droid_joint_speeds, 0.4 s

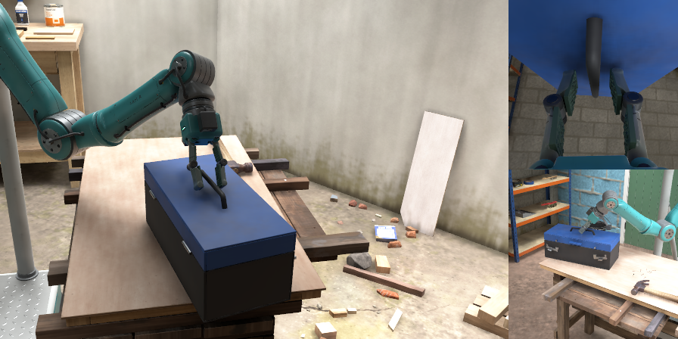R joints 36 34 92 -28 -97 30, 826 -513 197, 7 -63 -78, 97 21 -9, 36. Camera 677 -1425 627, 23 89 -40, 97 -23 5

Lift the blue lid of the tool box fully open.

[0.00, 0.00, 0.01, 0.00, 0.01, 0.01, 0.91]
